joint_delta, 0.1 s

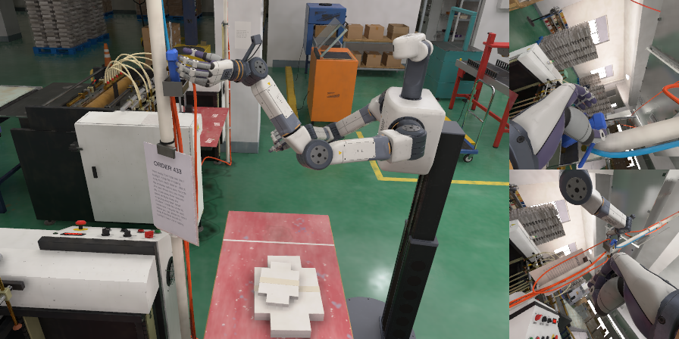R joints 45 21 -60 110 -1 -19 20, 550 134 1307, 74 55 -40, -4 62 78, 0, tips 21 44 80, 18 47 124, 6 44 74, -10 40 66, -22 39 60. L joints 85 26 -20 64 -30 -61 144, 747 484 1727, 92 17 34, 13 -98 13, 57, tips 15 -12 125, 21 -84 125, 4 -85 125, -12 -85 121, -26 -84 111. Torso joints 927. Base. Camera 368 1502 1957, 16 -87 -47, -98 -19 2

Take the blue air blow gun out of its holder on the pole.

R500500500500500501500500t500500500i500501501m500500501r500500500l500500500 L534479492411474544531503t500503500i501499500m500500500r500500500l499496499 B500500500
